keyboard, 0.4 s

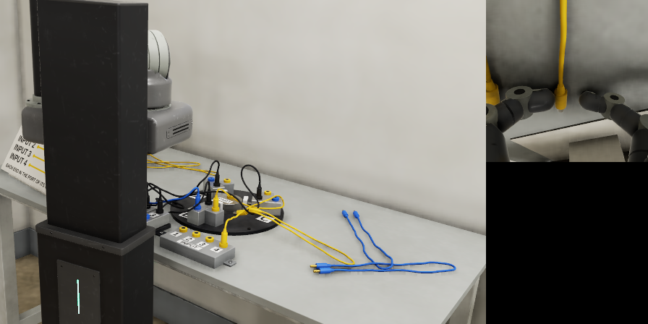R -422 629 1860, -29 95 -13, 33 -3 -94, 26, tips 0 -26 158, 30 124 157, 0 24 160, -30 123 158. Base. Camera 636, 2 30 96, 100 -6 0

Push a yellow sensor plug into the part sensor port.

> d4 f3 w8 q1
